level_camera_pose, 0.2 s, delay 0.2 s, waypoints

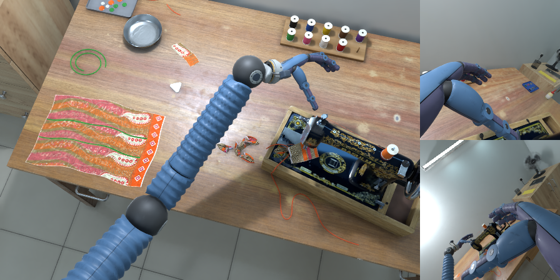R 270 841 -169, -38 6 92, 93 0 38, 116, tips 15 -27 139, 23 111 142, 6 111 142, -11 111 137. L 297 1082 553, 78 47 -41, -46 0 -89, 116, tips 15 27 139, 23 -111 143, 6 -111 142, -11 -112 138. Camera 1337, -2 94 34, 100 2 0
R568710208462506592593500538116t500500500i500500500m500500500r500500500 L574771388578547459454500411116t500500500i500500500m500500500r500500500

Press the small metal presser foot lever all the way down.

R567710208462506592593500538116 L583774383578547459454500411116i500501500m500501500r500501500
